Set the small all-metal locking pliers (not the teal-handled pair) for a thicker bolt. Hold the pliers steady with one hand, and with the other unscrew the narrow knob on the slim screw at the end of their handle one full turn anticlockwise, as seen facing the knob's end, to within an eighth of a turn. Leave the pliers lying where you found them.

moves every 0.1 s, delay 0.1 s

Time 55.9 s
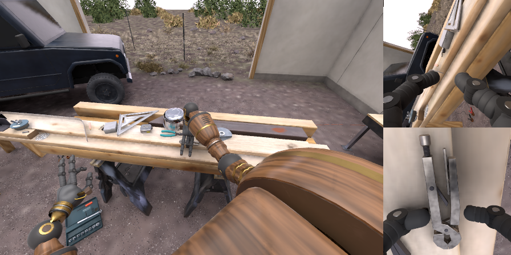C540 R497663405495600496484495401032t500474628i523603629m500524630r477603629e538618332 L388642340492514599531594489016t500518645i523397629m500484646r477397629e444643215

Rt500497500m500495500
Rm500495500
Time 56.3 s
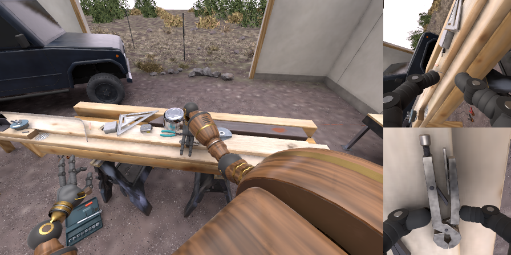C540 R497663405495600496484495401028t500473629i523603629m500519631r477603629e538618332 L388642340492514599531594489016t500518645i523397629m500484646r477397629e444643215

Rt500512495i500494505m500485491r500494505
Rt500512495i500494505m500484491r500494505
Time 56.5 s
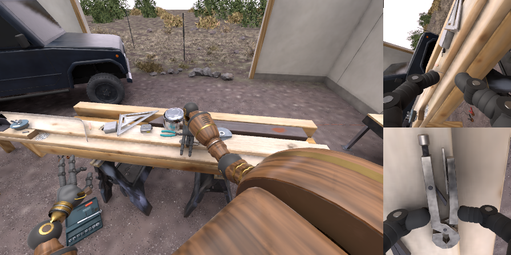C540 R497663405495600496484495401026t500474629i523602630m500518630r477602630e538618332 L388642340492514599531594489016t500518645i523397629m500484646r477397629e444643215

R500495500t500513495i500494505m500482491r500494505
R500490499t500514494i500494505r500494505
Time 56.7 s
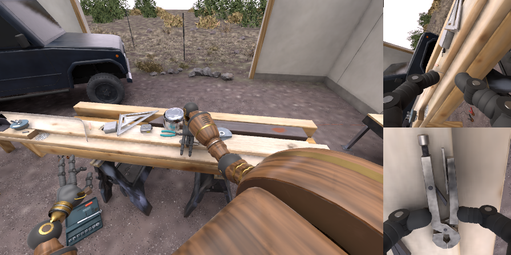C540 R497663405495600496484495401025t500475628i523598633m500518629r477598633e538618332 L388642340492514599531594489016t500518645i523397629m500484646r477397629e444643215

R500484500i500493505m500481490r500493505
R499480499500502501500t500514493i500493504m500480489r500493504
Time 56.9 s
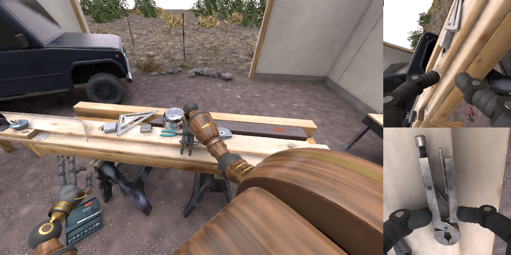C540 R497662405495600496484495401024t500476629i523595635m500517630r477595635e539618332 L388642340492514599531594489016t500518645i523397629m500484646r477397629e444643215

R492479497498505502500i500494504r500494504 L500499499
R482479495496508503500i500494504r500494504 L500500499
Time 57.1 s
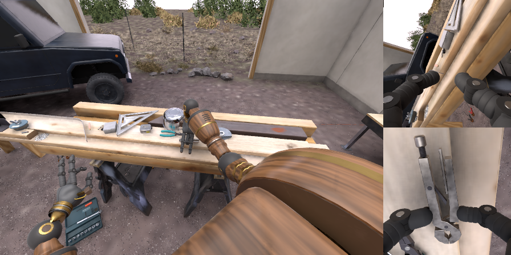C540 R496657405494600496483495402024t500476630i523590639m500517630r477590639e539617333 L387642340492514599531594489016t500518645i523397629m500484646r477397629e443643215

R470481491495511504500i500493504r500493504
R461484487494513504500i500496502r500496502
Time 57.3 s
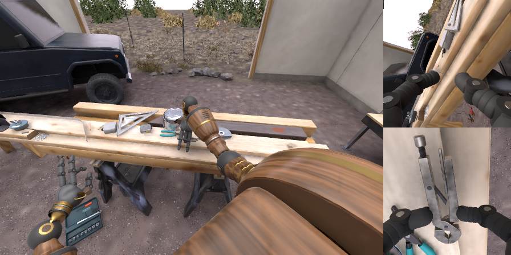C540 R494654405492600494479493402024t500476630i523588640m500517630r477588640e536616334 L387642340492514599531594489016t500518645i523397629m500484646r477397629e443643215

R456488486493515504500
R454490485493515505500i500498501r500498501
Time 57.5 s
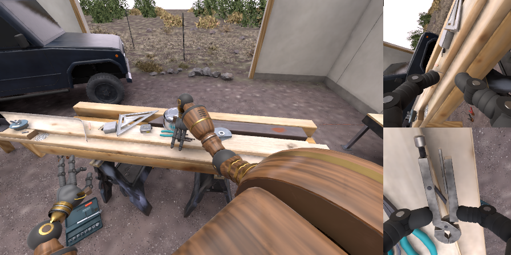C540 R484649401488599490468487406024t500476630i523583643m500517630r477583643e531614334 L388642340492514599531594489016t500518645i523397629m500484646r477397629e444643214

R455493485493515505500
R455495485493516505500
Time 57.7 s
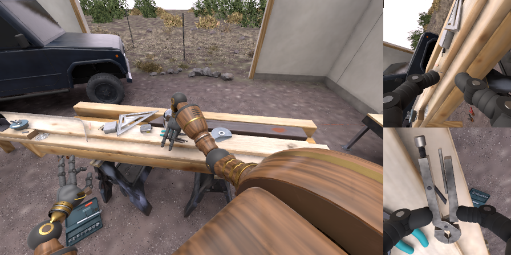C540 R474647398483598487458480411024t500476630i523583643m500517630r477583643e525613334 L388642340492514599531594489016t500518645i523397629m500484646r477397629e444643215

R453496484493516506500 L500499500
R452497484493516506500
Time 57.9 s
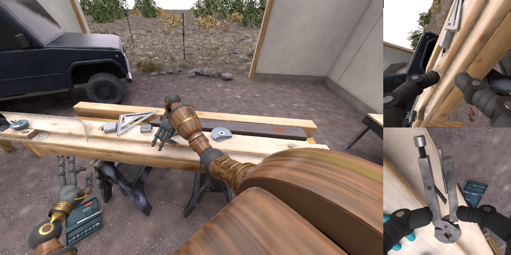C540 R464646395478596484448474418024t500476630i523581644m500517630r477581644e520612333 L388642340492514599531594489016t500518645i523397629m500484646r477397629e444643214

R453497484493515505500
R453497484494515505500
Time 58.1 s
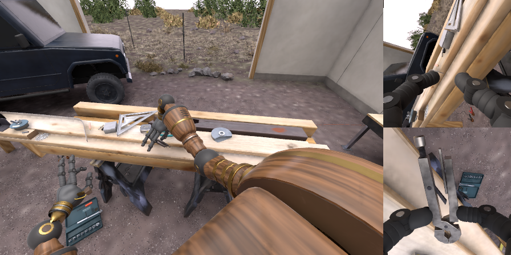C540 R453646391471594482440467427024t500476630i523581644m500517630r477581644e515611331 L388642340492514599531594489016t500518645i523397629m500484646r477397629e444643215

R453498484494516505500 L500500500
R453499484493516506500
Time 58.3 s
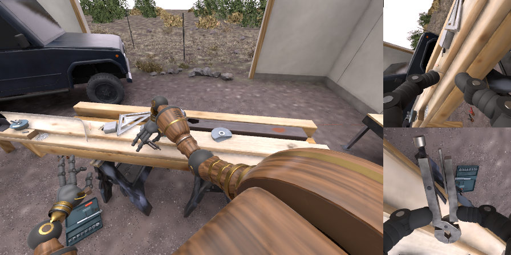C540 R443646387466592481433462436024t500476630i523581644m500517630r477581644e510610329 L388642340492514599531594489016t500518645i523397629m500484646r477397629e444643215

R453498485493515506500
R454499485494515505500
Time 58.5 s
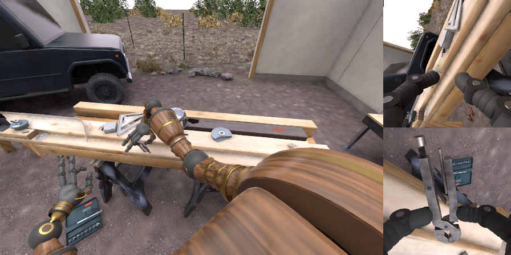C540 R435645385462590480429458444024t500476630i523581644m500517630r477581644e505609327 L388642340492514599531594489016t500518645i523397629m500484646r477397629e444643215

R453499484494516505500
R453498484493516506500
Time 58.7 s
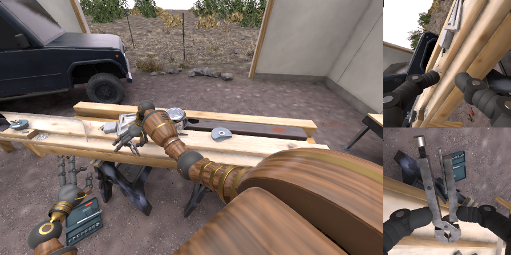C540 R421645381455587480424451458024t500476630i523581644m500517630r477581644e500607325 L388642340492514599531594489016t500518645i523397629m500484646r477397629e444643215

R453498484493516506500
R454499483494515505500 L501499498
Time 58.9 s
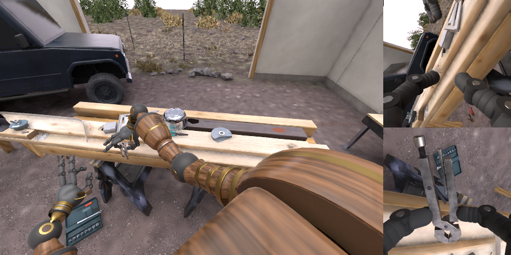C540 R411645377449584482421446470024t500476630i523581644m500517630r477581644e496606323 L388642340492514599531594489016t500518645i523397629m500484646r477397629e444643215

R457497484495514505500 L501498499
R460497486495514505500t500515491i500499500m500481489r500499500 L500499500
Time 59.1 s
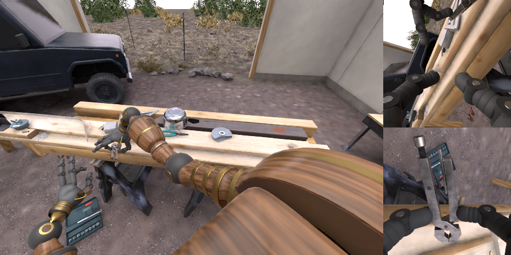C540 R403645374445582483421443480024t500476630i523581644m500517630r477581644e491604320 L388642340492514599531594489016t500518645i523397629m500484646r477397629e444643214

R466498490495512504500 L500500502
R474498493496509503500
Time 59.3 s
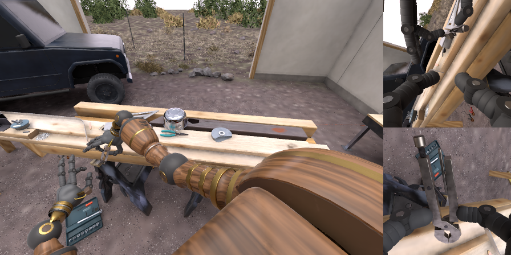C540 R391645370440579486421438494024t500476630i523580644m500517630r477580644e487601319 L388642341492514599531594489016t500518645i523397629m500484646r477397629e443643215

R486498496498505502500i500498501r500498501
R496498498500502501500
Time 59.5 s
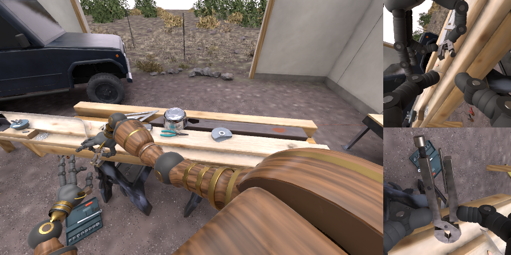C540 R385644368437577488423437501024t500476630i523580644m500517630r477580644e485599317 L388642341492514599531594489016t500518645i523397629m500484646r477397629e444643215

hold
hold
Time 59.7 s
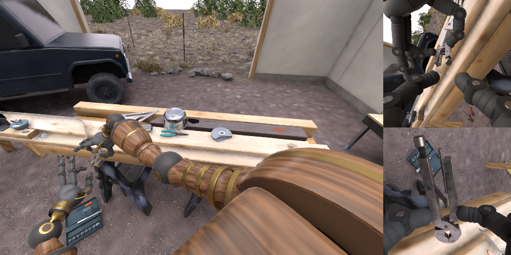C540 R384644368436576489423436503024t500476630i523579645m500517630r477579645e484598317 L388642341492514599531594489016t500518645i523397629m500484646r477397629e444643215

hold
hold
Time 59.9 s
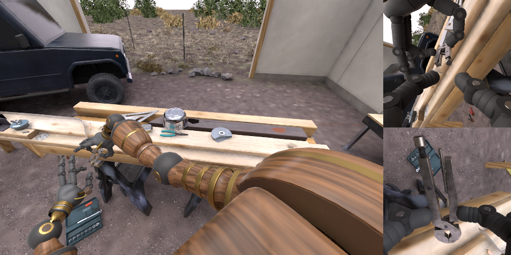C540 R384644368436576489423436503024t500476630i523578645m500517630r477578645e484599317 L388642341492514599531594489016t500518645i523397629m500484646r477397629e443643215

R500500499
R499500500
